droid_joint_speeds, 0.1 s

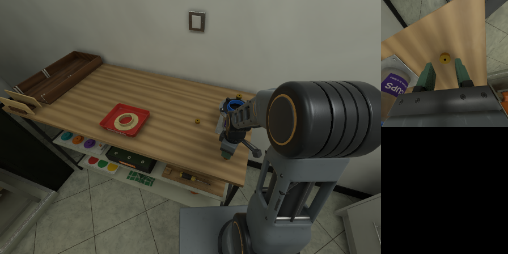R joints 1 11 133 -1 34 -57, 386 -9 60, 2 -1 -100, -83 56 -2, 44. Torso joints 477. Base. Head -2 50. Camera 17 164 661, 64 -2 -77, -4 -100 0

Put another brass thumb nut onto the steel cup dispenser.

[0.01, 0.01, -0.01, 0.00, 0.00, -0.01, 0.54, 0.000, 0.000, 0.000, 0.00, 0.00, 0.00]
